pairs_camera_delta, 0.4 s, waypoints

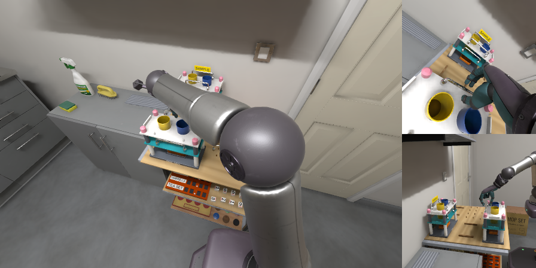R -99 -96 683, -1 64 77, 29 -74 61, 28, tips 14 25 125, 24 68 125, 6 68 125, -10 42 59, -22 41 54. Base. Camera 1517, 0 -66 -75

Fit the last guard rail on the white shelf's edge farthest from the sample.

position x=+70 y=-6 z=-22 grip=+2 thumb thumb_x=+0 thumb_y=-2 thumb_z=+0 index index_x=+0 index_y=+1 index_z=+0 middle middle_x=+0 middle_y=+1 middle_z=+0 ring ring_x=+0 ring_y=-1 ring_z=+5 little little_x=+0 little_y=-1 little_z=+3 | base forward=+0 left=+1 turn_left=+0.0
